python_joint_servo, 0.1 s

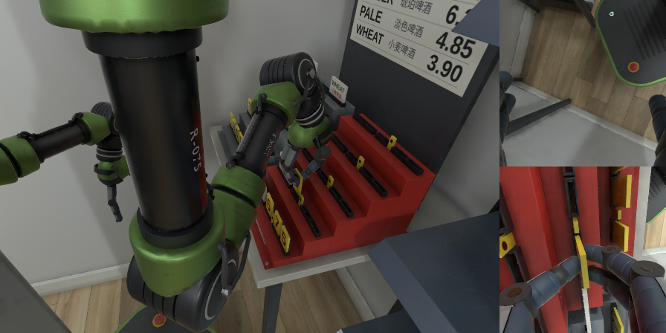R joints -8 -10 128 -25 -93 -137, 404 -212 130, -8 7 -99, -75 66 10, 0, tips 0 -9 144, 12 8 146, -12 8 146. L joints 3 -29 114 2 -110 -40, 240 164 -27, 14 -44 -89, -83 43 -35, 126, tips 0 75 145, 12 -74 147, -12 -74 147. Torso joints 669. Base. Camera -69 -391 549, 65 43 -62, 55 -83 1
right.servo_j([-0.139, -0.182, 2.232, -0.442, -1.628, -2.400])
right.gripper.move(0.000)
right.move_thumb(0.000, -0.009, 0.144)
right.move_index(0.012, 0.008, 0.146)
right.move_middle(-0.012, 0.008, 0.146)
left.servo_j([0.059, -0.508, 1.985, 0.036, -1.922, -0.702])
left.gripper.move(0.126)
left.move_thumb(0.000, 0.075, 0.145)
left.move_index(0.012, -0.074, 0.147)
left.move_middle(-0.012, -0.074, 0.147)
torso.move(0.669)
base.move(0.000, 0.000, 0.000)

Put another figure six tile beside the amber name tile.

right.servo_j([-0.131, -0.178, 2.207, -0.432, -1.623, -2.402])
right.move_thumb(0.000, 0.005, 0.138)
right.move_index(0.012, -0.003, 0.141)
right.move_middle(-0.012, -0.002, 0.141)
